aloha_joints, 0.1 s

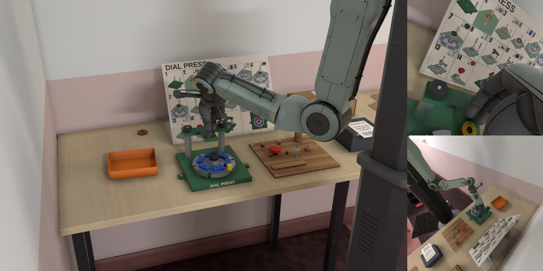R joints -22 1 101 -34 -82 59, 570 83 919, 1 -2 -100, 79 -61 2, 28, tips 19 33 148, 31 79 150, 8 80 150, -13 51 74. Torso joints 808. Base. Camera -532 768 1588, 76 -46 -47, -52 -85 -1
[-0.391, 0.022, 1.759, -0.585, -1.428, 1.034, 0.24, 0.019, 0.033, 0.148, 0.031, 0.079, 0.150, 0.008, 0.080, 0.150, -0.013, 0.051, 0.074, 0.808, 0.000, 0.000, 0.000]

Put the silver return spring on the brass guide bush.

[-0.379, 0.018, 1.805, -0.586, -1.471, 1.022, 0.24, 0.019, 0.033, 0.148, 0.031, 0.079, 0.150, 0.008, 0.080, 0.150, -0.013, 0.049, 0.078, 0.808, 0.000, 0.000, 0.000]
